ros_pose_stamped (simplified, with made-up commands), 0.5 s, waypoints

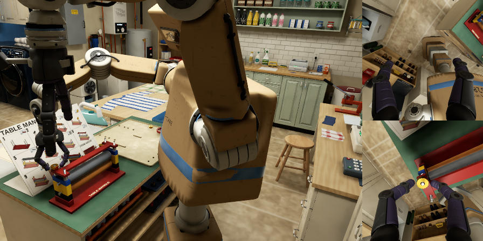R 494 -214 179, 0 0 -100, -92 -40 1, 34, tips 0 -26 146, 0 25 147. L 340 232 521, 0 0 -100, 0 -100 0, 126, tips 0 75 146, 0 -74 147. Base. Camera 219 705 725, -20 -90 -38, -98 20 4
right_pose: {position: {x: 0.4943, y: -0.2136, z: 0.1793}, orientation: {x: 0.835, y: -0.550, z: -0.001, w: 0.002}}
right_gripper: {position: 0.0338}
right_thumb: {thumb_x: 0.0000, thumb_y: -0.0255, thumb_z: 0.1461}
right_index: {index_x: 0.0000, index_y: 0.0249, index_z: 0.1470}
left_pose: {position: {x: 0.3403, y: 0.2315, z: 0.5206}, orientation: {x: 1.000, y: 0.000, z: -0.001, w: 0.000}}
left_gripper: {position: 0.1261}
left_thumb: {thumb_x: 0.0000, thumb_y: 0.0746, thumb_z: 0.1460}
left_index: {index_x: 0.0000, index_y: -0.0740, index_z: 0.1466}
base: {forward: 0.0000, left: 0.0000, turn_left: 0.000}

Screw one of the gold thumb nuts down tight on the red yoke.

right_pose: {position: {x: 0.4942, y: -0.2139, z: 0.1785}, orientation: {x: 0.999, y: -0.049, z: -0.001, w: 0.002}}
right_gripper: {position: 0.0339}
right_thumb: {thumb_x: 0.0000, thumb_y: -0.0257, thumb_z: 0.1461}
right_index: {index_x: 0.0000, index_y: 0.0244, index_z: 0.1469}
left_pose: {position: {x: 0.3401, y: 0.2316, z: 0.5205}, orientation: {x: 1.000, y: 0.000, z: -0.001, w: 0.001}}
base: {forward: 0.0001, left: 0.0001, turn_left: 0.000}
